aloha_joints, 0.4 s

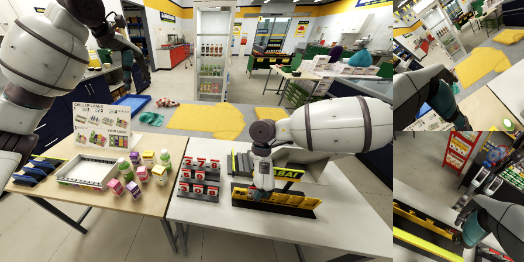R joints 129 39 -125 113 -62 76 61, 544 -161 127, 20 -4 -98, -98 -1 -19, 20, tips 21 37 153, 29 77 154, 6 78 154. L joints 90 55 -27 107 63 -105 31, 700 381 479, 0 0 -100, -100 0 0, 119, tips 22 14 152, 30 -130 154, 6 -130 154. Torso joints 483. Base. Camera 199 19 642, 78 17 -60, 22 -98 0
[1.568, 0.963, -0.477, 1.870, 1.105, -1.835, 0.539, 1.00, 0.022, 0.014, 0.152, 0.030, -0.130, 0.154, 0.006, -0.130, 0.154, 2.259, 0.673, -2.175, 1.965, -1.088, 1.330, 1.064, 0.17, 0.021, 0.037, 0.153, 0.029, 0.077, 0.154, 0.006, 0.078, 0.154, 0.483, 0.000, 0.000, 0.000]

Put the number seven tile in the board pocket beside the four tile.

[1.568, 0.963, -0.477, 1.868, 1.105, -1.834, 0.537, 1.00, 0.022, 0.014, 0.152, 0.030, -0.130, 0.154, 0.006, -0.130, 0.154, 2.333, 0.657, -2.131, 1.976, -0.983, 1.397, 1.064, 0.19, 0.021, 0.037, 0.153, 0.029, 0.079, 0.154, 0.006, 0.079, 0.154, 0.483, 0.000, 0.000, 0.000]
